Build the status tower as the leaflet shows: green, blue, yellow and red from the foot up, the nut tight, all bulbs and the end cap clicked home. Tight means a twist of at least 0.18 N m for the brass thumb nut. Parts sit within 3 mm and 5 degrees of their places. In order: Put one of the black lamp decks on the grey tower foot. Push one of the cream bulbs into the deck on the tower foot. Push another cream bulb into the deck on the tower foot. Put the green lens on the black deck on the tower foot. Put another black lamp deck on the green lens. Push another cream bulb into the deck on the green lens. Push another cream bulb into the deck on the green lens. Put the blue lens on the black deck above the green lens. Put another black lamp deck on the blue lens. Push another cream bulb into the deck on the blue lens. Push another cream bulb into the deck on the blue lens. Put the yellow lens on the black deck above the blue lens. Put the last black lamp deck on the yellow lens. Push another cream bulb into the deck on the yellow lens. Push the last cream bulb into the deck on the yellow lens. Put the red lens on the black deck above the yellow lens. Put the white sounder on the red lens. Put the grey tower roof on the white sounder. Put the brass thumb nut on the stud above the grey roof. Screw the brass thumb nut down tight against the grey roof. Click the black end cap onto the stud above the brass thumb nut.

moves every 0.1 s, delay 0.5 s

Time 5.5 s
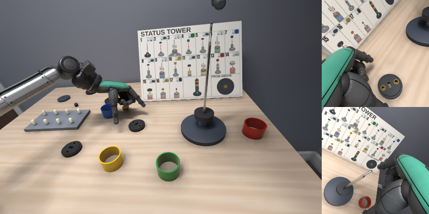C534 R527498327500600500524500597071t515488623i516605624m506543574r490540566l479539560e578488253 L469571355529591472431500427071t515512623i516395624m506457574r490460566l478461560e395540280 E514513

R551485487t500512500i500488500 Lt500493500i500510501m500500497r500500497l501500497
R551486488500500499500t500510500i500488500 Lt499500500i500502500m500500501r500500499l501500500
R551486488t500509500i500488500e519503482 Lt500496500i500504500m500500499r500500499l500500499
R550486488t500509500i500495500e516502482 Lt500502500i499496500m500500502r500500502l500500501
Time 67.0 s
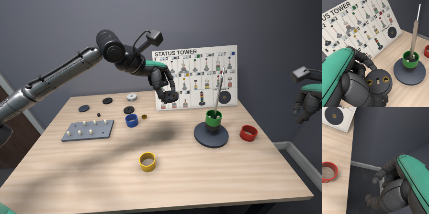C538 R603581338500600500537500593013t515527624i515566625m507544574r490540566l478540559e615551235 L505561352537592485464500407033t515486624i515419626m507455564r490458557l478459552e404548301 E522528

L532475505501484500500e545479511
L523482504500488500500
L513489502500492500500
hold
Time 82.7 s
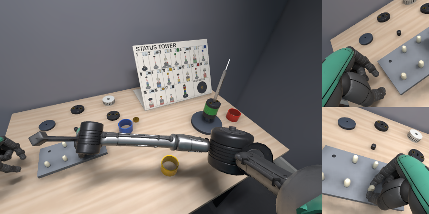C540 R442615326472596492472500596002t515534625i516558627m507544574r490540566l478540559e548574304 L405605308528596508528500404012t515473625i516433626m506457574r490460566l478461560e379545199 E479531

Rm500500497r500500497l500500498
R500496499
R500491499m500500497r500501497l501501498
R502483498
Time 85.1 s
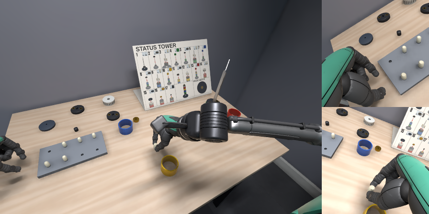C540 R508593322472596491468500595001t515534625i516556626m507544564r490542558l479542553e611549288 L405605309528596508528500404012t515473625i516433626m506457574r490460566l478461560e379545199 E479531

R555489522
R556489522499499500500
R556488522
R553489525500499500500
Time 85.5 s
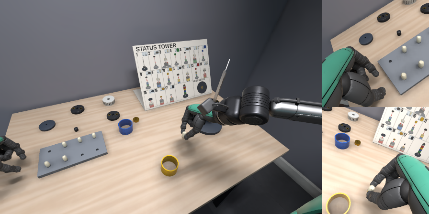C540 R530589331472596491467500595001t515534625i516556626m507544564r490542558l479542553e623529270 L405605309528596508528500404012t515473625i516433626m506457574r490460566l478461560e379545199 E479531

R548490528500498499500
R539491535
R529492544
R519493552500499500500
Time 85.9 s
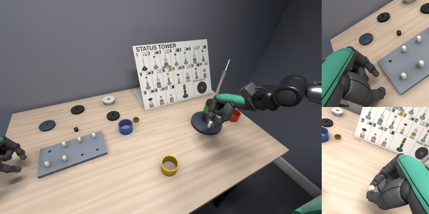C540 R553584340472596490467500594001t515534625i516556626m507544564r490542558l479542553e625519258 L405605309528596508528500404012t515473625i516433626m506457574r490460566l478461560e379545199 E479531

R513494556
R505497551
R497501539501500499500
R489505523
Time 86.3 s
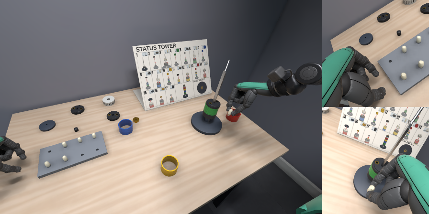C540 R570580352473596489465500594001t515534625i516556626m507544564r490542558l479542553e625520257 L405605309528596508528500404012t515473625i516433626m506457574r490460566l478461560e379545199 E479531

R486506509501500499500
R488505500
hold
R498501499
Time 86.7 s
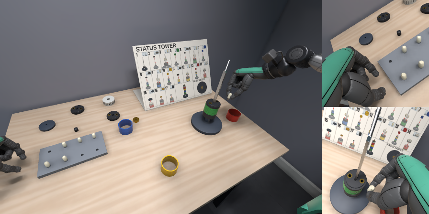C540 R575578372472595489464501593001t515534625i516556626m507544564r490542558l479542553e622531273 L405605309528596508528500404012t515473625i516433626m506457574r490460566l478461560e379545199 E479531

hold
hold
hold
hold
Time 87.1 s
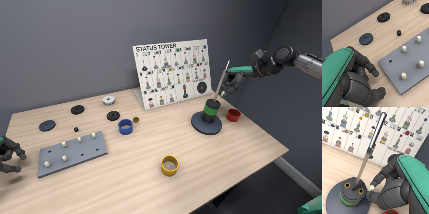C540 R571581376473596489464500593001t515534625i516556626m507544564r490542558l479542553e619536279 L405605309528596508528500404012t515473625i516433626m506457574r490460566l478461560e379545199 E479531

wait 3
R497500499
R495502497
R493504496
R494504497
R496504498
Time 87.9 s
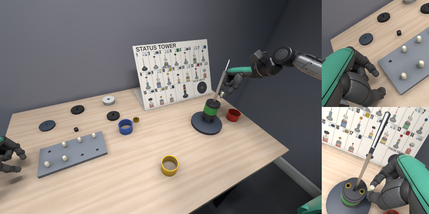C540 R570581376473596489464500593001t515534625i516556626m507544564r490542558l479542553e619536279 L405605309528596508528500404012t515473625i516433626m506457574r490460566l478461560e379545199 E479531

R498504499
R500506500t501509497i501493498r500501499
R500506500
R500505500
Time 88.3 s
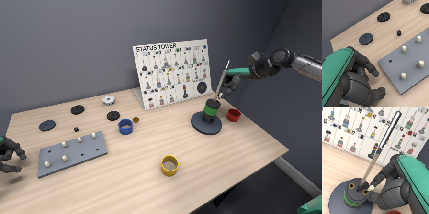C540 R568582375473596489464500593001t515534625i516556626m507544564r490542558l479542553e619536279 L405605309528596508528500404012t515473625i516433626m506457574r490460566l478461560e379545199 E479531

R500503500
hold
hold
R500500500
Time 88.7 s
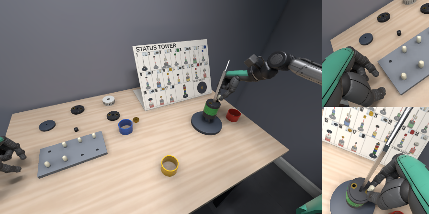C540 R568584375473596489464500593001t515535625i516557626m507544564r490542558l479542553e619536279 L405605309528596508528500404012t515473625i516433626m506457574r490460566l478461560e379545199 E479531

R500497500
hold
R500499500
R500502499t500507498i502491497
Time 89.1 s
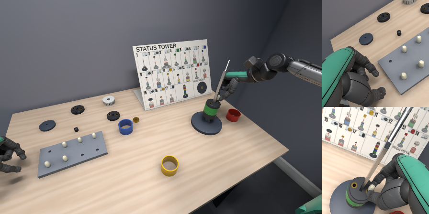C540 R568585375473596490464500593000t515535624i516557626m507544564r490542557l479542552e619536279 L405605309528596508528500404012t515473625i516433626m506457574r490460566l478461560e379545199 E479531

R500504499
hold
hold
hold
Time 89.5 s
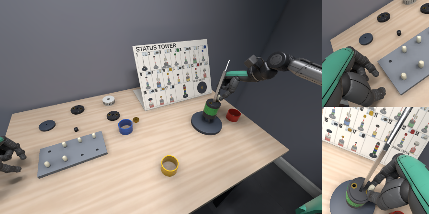C540 R567584375473596489464500593000t515535624i516557626m507544564r490542557l479542552e619536279 L405605309528596508528500404012t515473625i516433626m506457574r490460566l478461560e379545199 E479531

R500500500t501511497i501489497m500500501
R500501500t502518494i503482493
R500503500t503524490i504475489
R500504500t503524490i504475488m500501499l500500499
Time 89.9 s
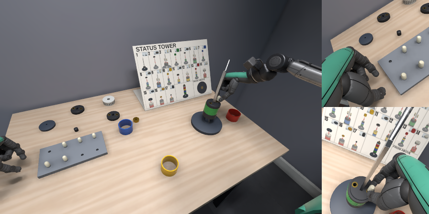C540 R567585375473596489464500593001t515535624i517557626m507544564r490542557l479542552e619536279 L405605309528596508528500404012t515473625i516433626m506457574r490460566l478461560e379545199 E479531

R500504500t504524490i502474488m500501498r500501499
R500505500t505524490i504475488
R500507500l500500499
R500508500
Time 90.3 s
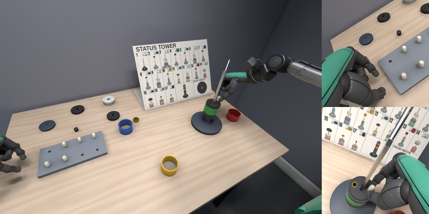C540 R567586375473596489464500593000t515536624i518557626m507544565r490542557l479542552e619536279 L405605309528596508528500404012t515473625i516433626m506457574r490460566l478461560e379545199 E479531

R500509500
hold
hold
Rt504519493i503481492r500500499
